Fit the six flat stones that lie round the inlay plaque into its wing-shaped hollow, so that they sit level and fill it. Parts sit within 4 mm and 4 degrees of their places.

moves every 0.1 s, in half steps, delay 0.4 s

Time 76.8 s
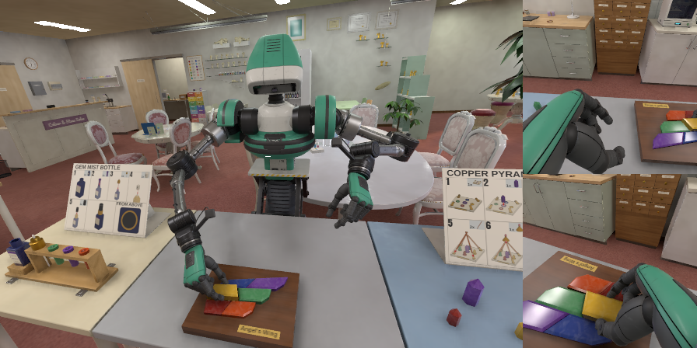C522 R465632368559581496491501400020t515523624i515570625m506545563r489542556l478542551e414579474 L543592386440579492487500599023t515479624i515427625m507456574r490460566l479461560e630572471

R500502500t500498500i500503500
Rt500497500i500505500
Ri500506500
Rt499497499i500506500
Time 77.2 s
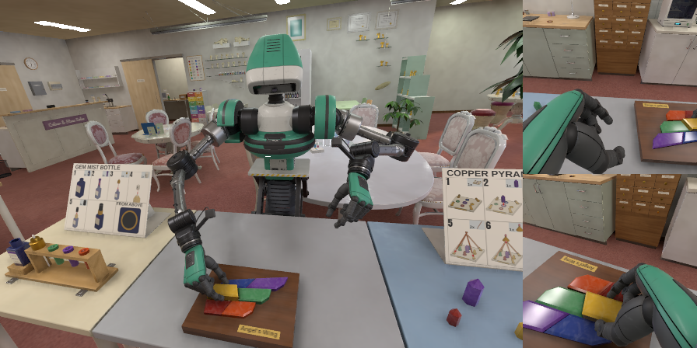C522 R465632367559581496491501400022t515522625i515571625m506545563r490542556l478542551e414579474 L543592386440579492487500599023t515479624i515427625m507456574r490460566l479461560e630572471

Ri500505500
R500498500t499498500
R500490500t499499500
R498476501t500500501i499502501
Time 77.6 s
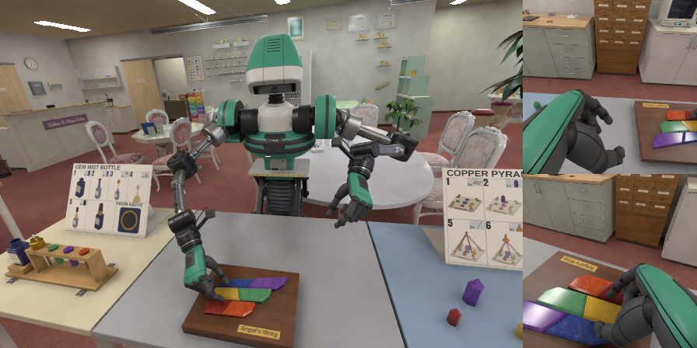C522 R465632367559581496491501400026t516519625i515574625m506545563r490542556l478542551e414579474 L543592386440579492487500599023t515479624i515427625m507456574r490460566l479461560e630572471

R492460500t500495500i499504500m500499505r500498502l500499501
R478448504t500490500i500509500m500500506r500499506l501498505
R463440509t500485500i500513500m500500506r500499506l500499504
R445436512t500483500i500516500m500500506l500499503
